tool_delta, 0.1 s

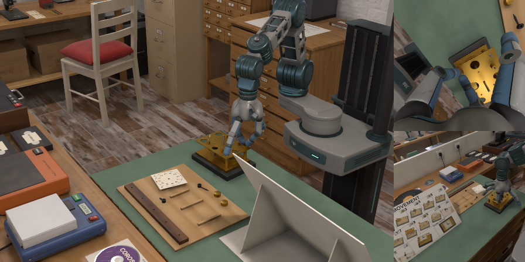R 156 799 1430, -1 100 0, -79 0 61, 2, tips 0 -10 158, 112 0 147, 0 11 158, -112 0 147. Base. Camera 1725, 0 47 88, 100 1 0

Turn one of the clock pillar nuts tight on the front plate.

R499501504500499557498t500504498i500500500m500494497r500500500 B500500500
